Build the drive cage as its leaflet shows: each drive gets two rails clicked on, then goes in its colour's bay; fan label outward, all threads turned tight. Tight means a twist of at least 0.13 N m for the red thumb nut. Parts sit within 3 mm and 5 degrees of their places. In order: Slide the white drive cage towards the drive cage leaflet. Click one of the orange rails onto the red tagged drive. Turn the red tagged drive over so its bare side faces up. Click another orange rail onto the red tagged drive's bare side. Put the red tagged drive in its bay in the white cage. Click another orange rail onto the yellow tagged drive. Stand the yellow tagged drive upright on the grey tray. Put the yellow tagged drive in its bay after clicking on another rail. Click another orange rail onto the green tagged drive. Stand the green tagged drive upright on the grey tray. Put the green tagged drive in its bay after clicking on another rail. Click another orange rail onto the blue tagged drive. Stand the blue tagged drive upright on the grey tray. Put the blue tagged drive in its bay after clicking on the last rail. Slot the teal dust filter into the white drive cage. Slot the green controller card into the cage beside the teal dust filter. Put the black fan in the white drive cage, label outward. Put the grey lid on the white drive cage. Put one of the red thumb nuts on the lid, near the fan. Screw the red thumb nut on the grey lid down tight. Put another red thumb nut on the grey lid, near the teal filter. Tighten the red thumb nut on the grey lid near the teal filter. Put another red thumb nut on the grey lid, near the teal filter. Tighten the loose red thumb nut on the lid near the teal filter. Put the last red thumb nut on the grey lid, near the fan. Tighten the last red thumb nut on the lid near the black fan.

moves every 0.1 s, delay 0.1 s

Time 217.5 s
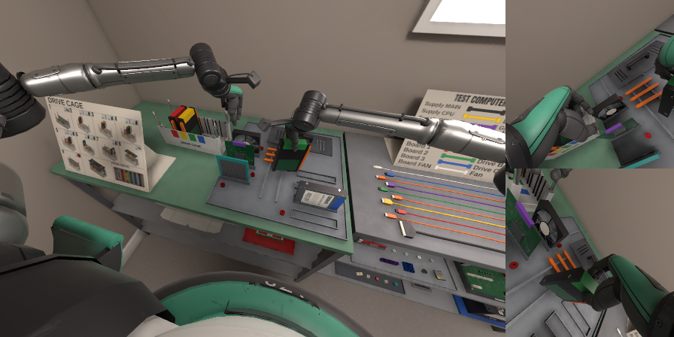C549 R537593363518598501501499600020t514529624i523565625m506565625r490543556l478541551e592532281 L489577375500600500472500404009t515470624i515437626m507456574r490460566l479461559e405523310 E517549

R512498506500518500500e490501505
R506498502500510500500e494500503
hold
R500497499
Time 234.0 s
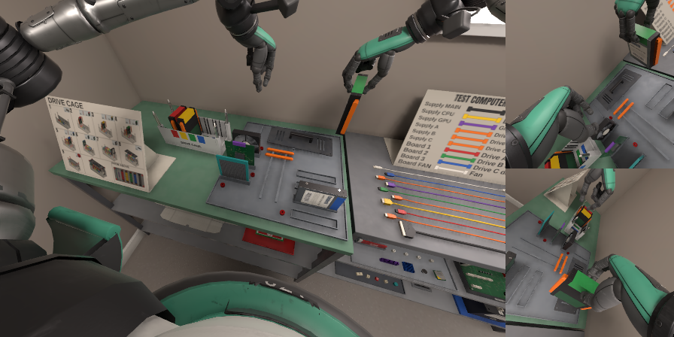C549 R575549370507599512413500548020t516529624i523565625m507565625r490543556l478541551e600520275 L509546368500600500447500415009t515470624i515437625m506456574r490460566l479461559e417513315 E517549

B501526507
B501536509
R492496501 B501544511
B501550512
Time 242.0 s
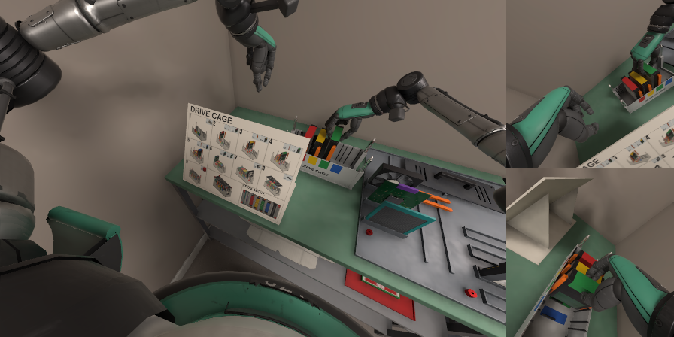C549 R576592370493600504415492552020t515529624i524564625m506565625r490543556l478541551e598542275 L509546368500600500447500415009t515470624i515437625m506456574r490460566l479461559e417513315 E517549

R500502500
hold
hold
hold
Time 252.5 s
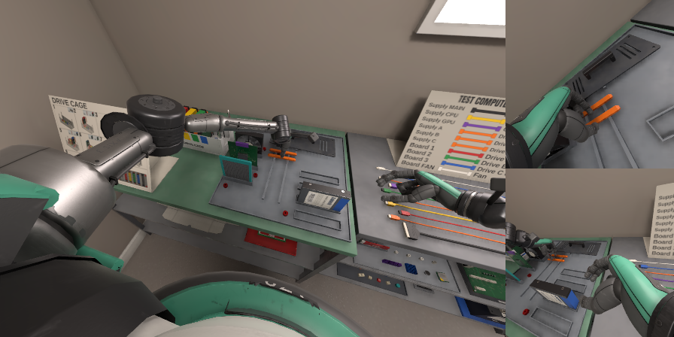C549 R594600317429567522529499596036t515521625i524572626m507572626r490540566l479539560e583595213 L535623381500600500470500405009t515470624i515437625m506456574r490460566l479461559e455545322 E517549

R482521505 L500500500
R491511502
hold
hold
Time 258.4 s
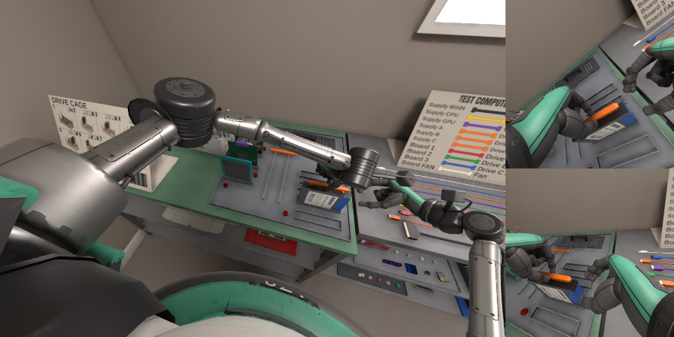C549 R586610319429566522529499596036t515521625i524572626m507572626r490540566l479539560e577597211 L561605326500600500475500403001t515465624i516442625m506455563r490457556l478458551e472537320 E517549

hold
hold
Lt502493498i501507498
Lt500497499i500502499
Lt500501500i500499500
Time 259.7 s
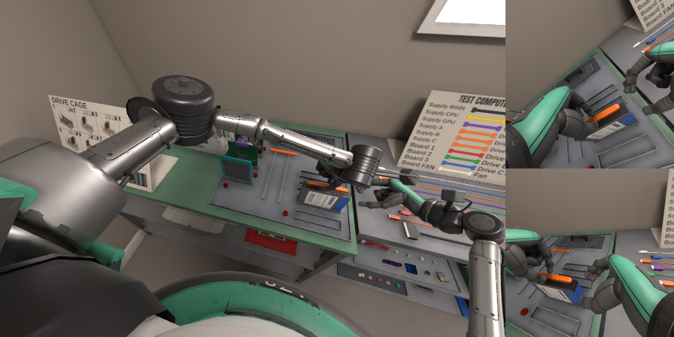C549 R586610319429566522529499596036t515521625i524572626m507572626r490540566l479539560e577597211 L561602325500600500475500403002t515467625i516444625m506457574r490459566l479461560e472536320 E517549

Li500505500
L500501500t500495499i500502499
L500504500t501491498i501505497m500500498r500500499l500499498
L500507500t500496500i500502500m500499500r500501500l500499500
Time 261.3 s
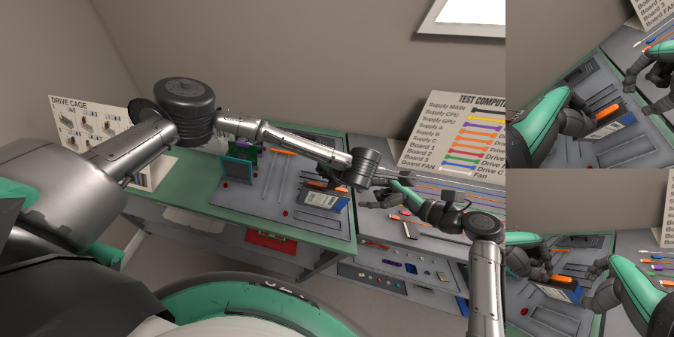C549 R586610319429566522529499596036t515521625i524572626m507572626r490540566l479539560e577597211 L561603325501600500475500403000t515463624i517448625m506457573r490460565l478461559e472537319 E517549

L499483499
hold
hold
hold
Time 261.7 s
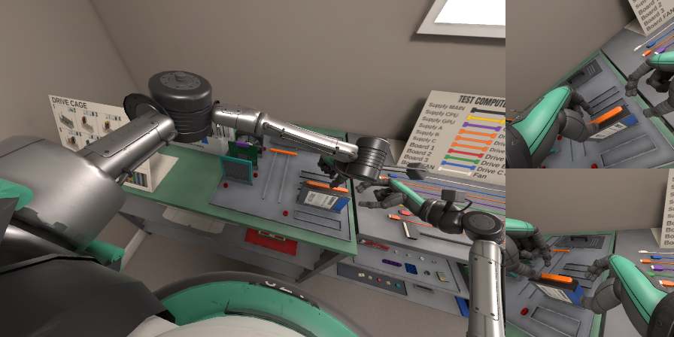C549 R586610319429566523529499596036t515521625i524572626m507572626r490540566l479539560e577597211 L561598325501600500475501403009t515470624i515437625m506456575r490460566l479461559e471535320 E517549

hold
hold
L489496503e489493504
R499500500 L476493507
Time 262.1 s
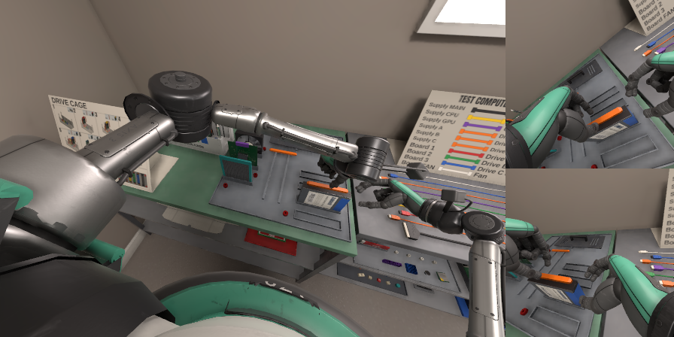C549 R586610319429566522529499596036t515521625i524572626m507572626r490540566l479539560e577597211 L561598325500600500475500403009t515470624i515437625m506456575r490460566l479461559e471534320 E517549

R494504501 L458488512
R488509502499500499500 L445485516e442487509
R483513503 L439483521e436486504
R482514503 L439483525e434487498
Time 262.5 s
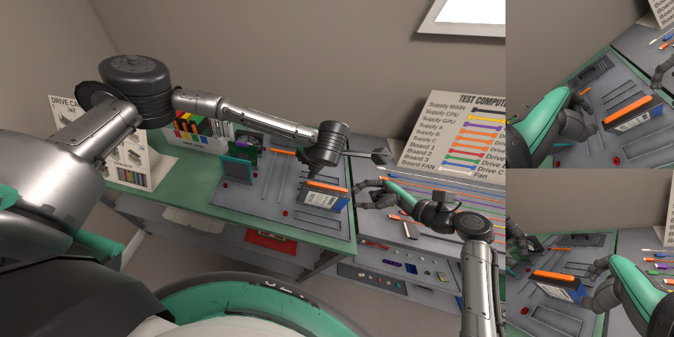C549 R583612319429567522529500596036t515521625i524572626m507572626r490540566l479539560e576598211 L541592332501600501475501403009t515470624i515437625m506456575r490460566l479461559e454530324 E517549

R484513502 L445484528e441489493
R488511502 L452486530499501501500e448493489
R490509503 L459487534e456494487
R492507503 L462487537500501500500e463494486
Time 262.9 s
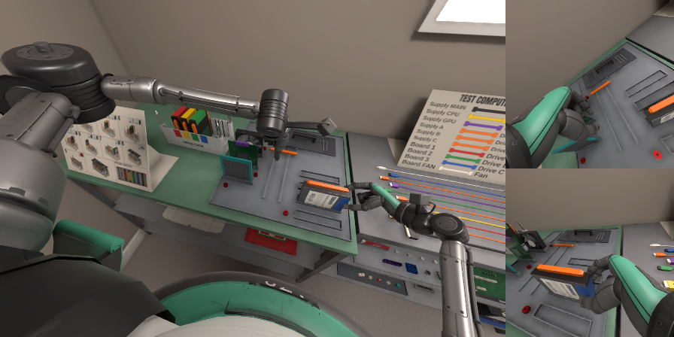C549 R577618321429567522529500596036t515521625i524572626m507572626r490540566l479539560e572599210 L519585345501600500474500403009t515470624i515437625m506456575r490460566l479461559e428525321 E517549

R495505501 L463489539500502500500e468497486
Rt500505500i500496500m500496500 L463489539e471499486
Rt500507500i500494500m500494500 L464488540500501500500e476498487
R501500500499500500500t500507500i500494500m500494500 L466489538501501501500e482496489
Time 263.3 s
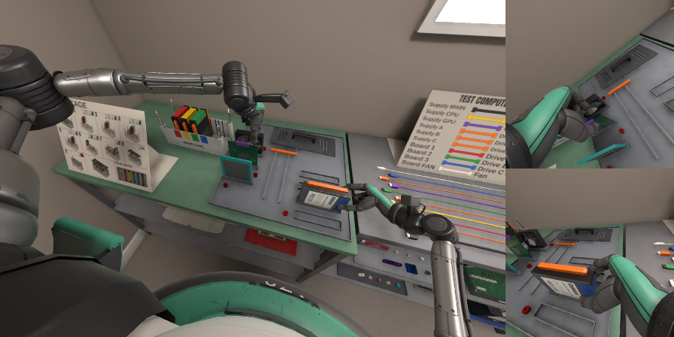C549 R575619321429567522529500596032t515523625i524570626m507571626r490540566l479539560e570599210 L503580362501600500472500404009t515470624i515437625m506456575r490460566l479461559e414524315 E517549

Rt500506500i500494500m500494500 L472491531501501501500
Rt500506500i500494500m500493500 L480493522500501500500
R500500499501500500500t501502499i500498499m500498499 L489498511
Rt501511497i499494498m499494497r500500499l500501499
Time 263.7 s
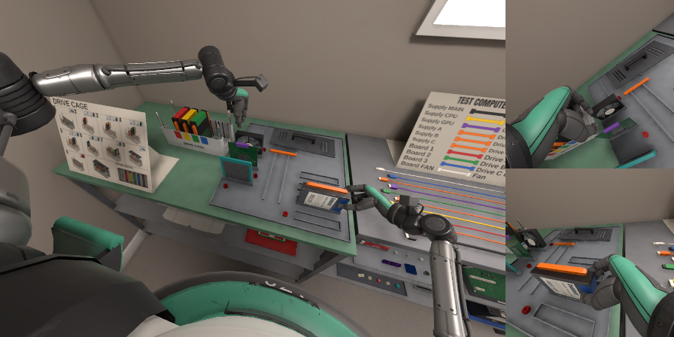C549 R575620321429567521529500596023t515528625i524565626m507565627r490540566l479539560e570599211 L492578374500600500471500404009t515470624i515437625m506456575r490460566l479461559e408524312 E517549

Rt502521493i498490497m499490495r500500497l501500497
R500500500t503527490i498487496m499487494 L500499500
Rr500500497l501500497
Ri498486495m499486494r500500497l501500497
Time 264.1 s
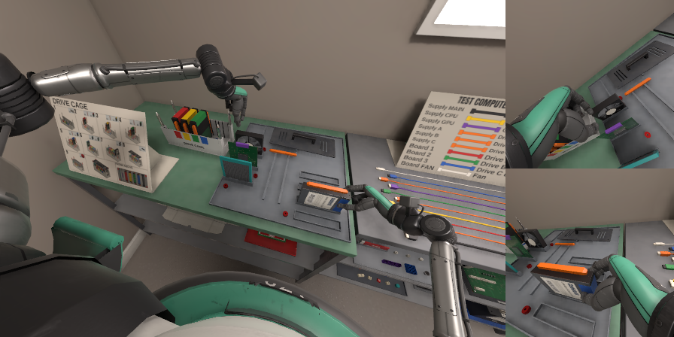C549 R575621321429567522529500596021t515529624i524565626m506565626r490540563l479539557e570599210 L492578375500600500471500404009t515470624i515437625m506456575r490460566l479461559e408524312 E517549

hold
R500498500r500500497l500500498
R497490500m499487495r500500497l500500498
R494480501
R490472503r500501498l500501498e501503505
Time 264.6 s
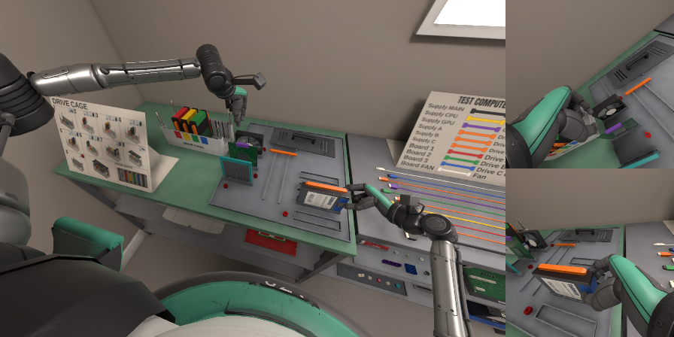C549 R574618321429567522529500596020t515529624i524564625m506564625r491540559l479539554e570599210 L492578375500600500471500404009t515470624i515437625m506456575r490460566l479461559e407524312 E517549

R486468504e500504508
R481469505500500499500
R478472506499500497500r499501499l500501499
R477478506497499492500
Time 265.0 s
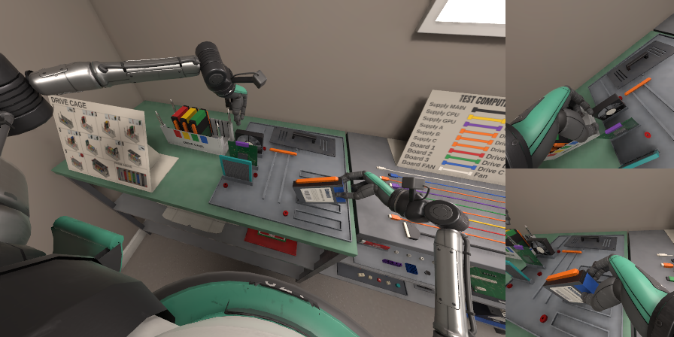C549 R568606323430568522529500596020t514529624i524564625m506564625r491541557l479540552e570599212 L492577374500600500471500404009t515470624i515437625m506456575r490460566l479461559e407523311 E517549

R477482506496499486500
R478487506495500483500t504526490r500501499l500501499
R479490506495500482500
R479492505495500483500
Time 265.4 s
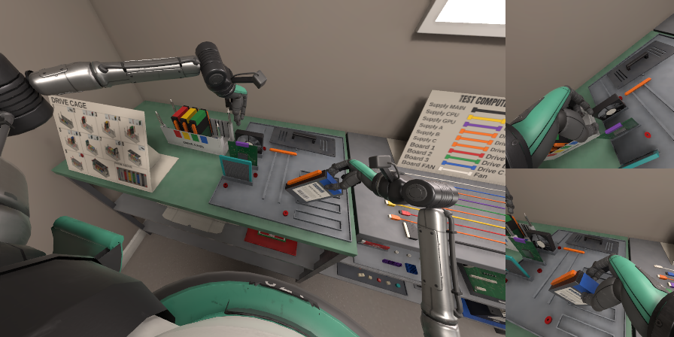C549 R558600326447584516529500596020t514529624i524564625m506564625r490542556l478541551e572599219 L492577374500600500471500404009t515470624i515437625m506456575r490460566l479461559e407523312 E517549

R479493505495500483500
R481491505495499482500
R483488504495499482500
R479487505496500484500
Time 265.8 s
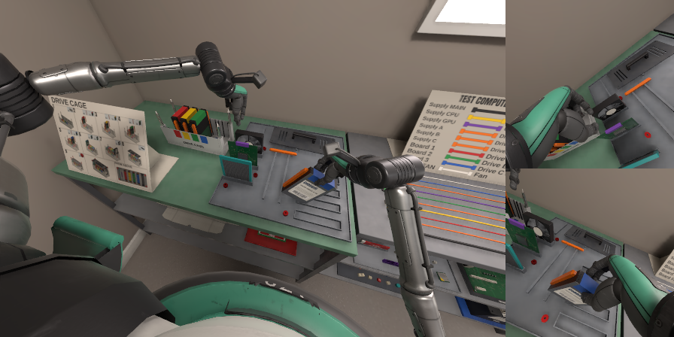C549 R550597329472596508529500596020t514529624i524564625m506564625r490542556l478542551e573598230 L492577374500600500471500404009t515470624i515437625m506456575r490460566l479461559e407523311 E517549

R473487507496500485500e500488538
R464490510496500488500e502484542
R457493512497500491500e502480543
R454495509498499494500e501478541
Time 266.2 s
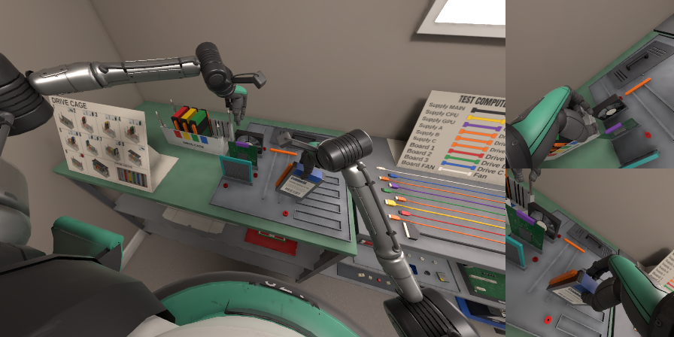C549 R537594333493600502529500596020t514529624i524564625m506564625r490542556l478542551e574593246 L492577375500600500471500404009t515470624i515437625m506456575r490460566l479461559e407523312 E517549

R456496504499499495500e498478538
R463498497499500497500e495484527
R473498493e492492514
R486497494
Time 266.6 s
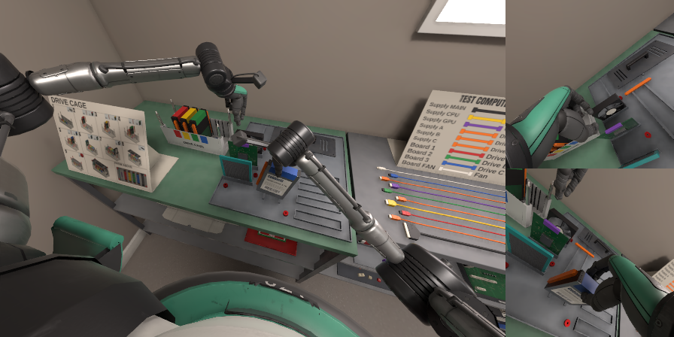C549 R520594334500600500529500596020t514529624i524564625m506564626r490542556l478542551e573584261 L492577374500600500471500404009t515470624i515437625m506456575r490460566l479461559e408524311 E517549

R496497497
hold
hold
hold
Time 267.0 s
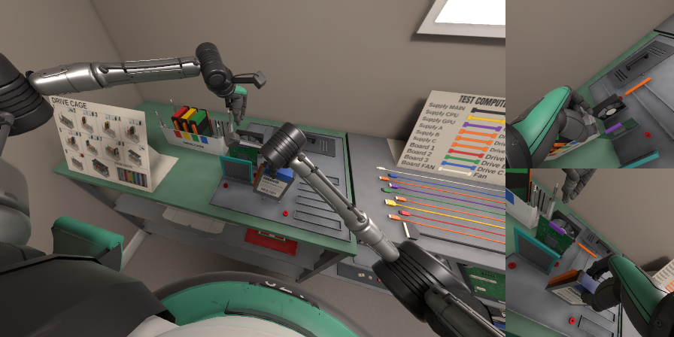C549 R518594333500600500529500596020t514529624i524564625m506564626r490542556l478542551e571584262 L492577375500600500471500404009t515470624i515437625m506456575r490460566l479461559e407524312 E517549

hold
hold
hold
R500498499 L501499499
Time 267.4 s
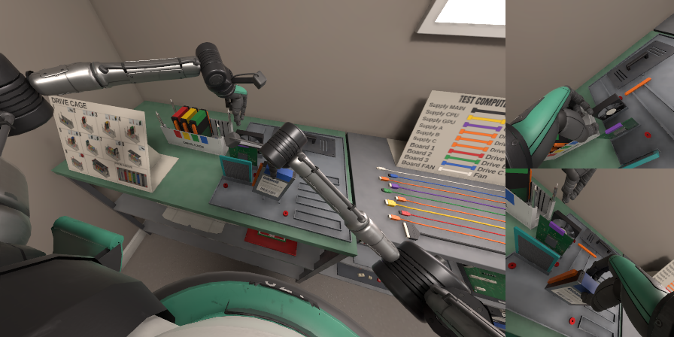C549 R518593333500600500529500596020t514529624i524564625m506564626r490542556l478542551e571584262 L492577375500600500471500404009t515470624i515437625m506456575r490460566l479461559e408524312 E517549

hold
R500498499500500499500
hold
hold
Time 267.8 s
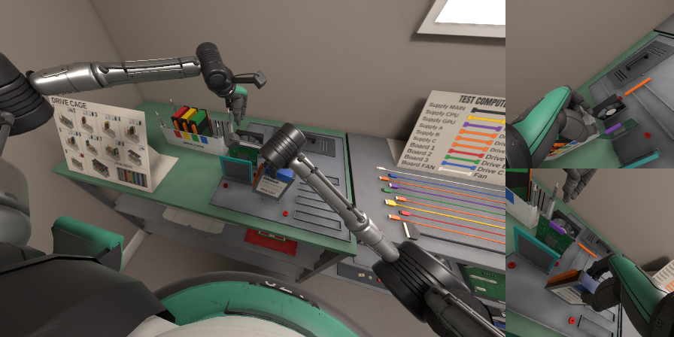C549 R518594333500600500529500596020t514529624i524564625m506564626r490542556l478542551e571584262 L492577374500600500471500404009t515470624i515437625m506456575r490460566l479461559e408524312 E517549

R498499500499500495500
R497501500499500490500
R496503501498501487500 L500500499
R496504501498501486500
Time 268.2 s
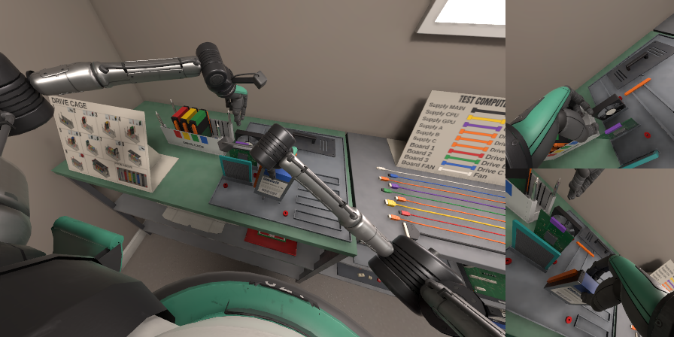C549 R518595333510599498529499596020t514529624i524564625m506564626r490542556l478542551e570583264 L492577374500600500471500404009t515470624i515437625m506456575r490460566l479461559e407524312 E517549

R497505500499500490500
R499507500499500495500
R500507499 L500499499
R500506499
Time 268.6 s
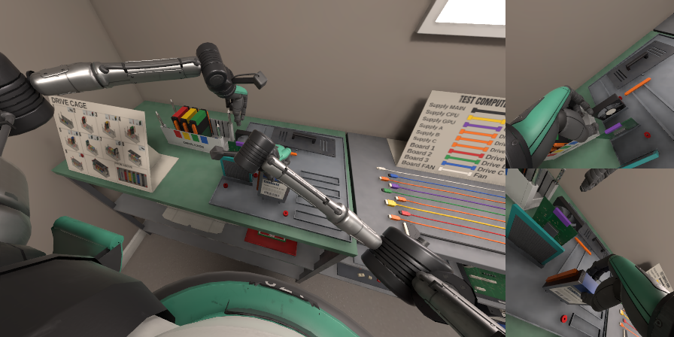C549 R517598333523597496529497596020t514529624i524564625m506564626r490542556l478542551e567581268 L492577374500600500471500404009t515470624i515437625m506456575r490460566l479461559e408524312 E517549

hold
hold
hold
hold
R500501499t502520494i498489497m500490496r500501500
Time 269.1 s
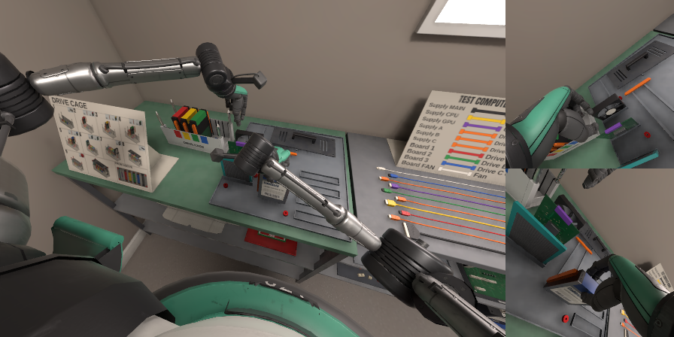C549 R517599333523597496529497596020t514529624i524564625m506564626r490542556l478542551e567581267 L492577374500600500471500404009t515470624i515437625m506456575r490460566l479461559e408524312 E517549

Rt501507498i499496499m500497499
Rt500499500i500501500m500501500r500499500
R501501500t500499500i500501500m500501500r500499500
Rt500499500i500502500m500502500
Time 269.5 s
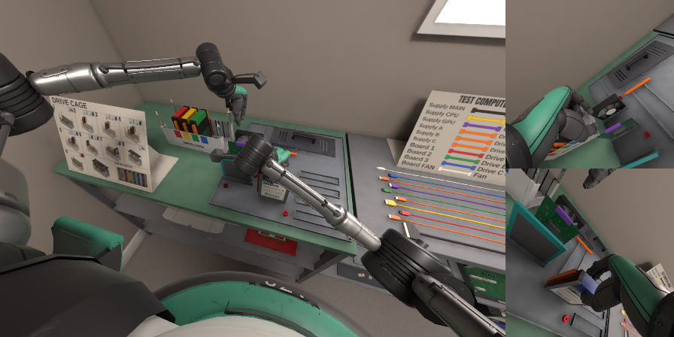C549 R517600333523597496529497596023t515527624i524566625m506566626r490542556l478542551e567581267 L492577374500600500471500404009t515470624i515437625m506456575r490460566l479461559e408524312 E517549

Rt500498500i500502500m500502500
Rt500495500i500506500m500506500r500500501l500499501
R500498499t500489500i500510500m500510500r500498503l501497503
R501490499t500491500i500508500r500499506l500499504
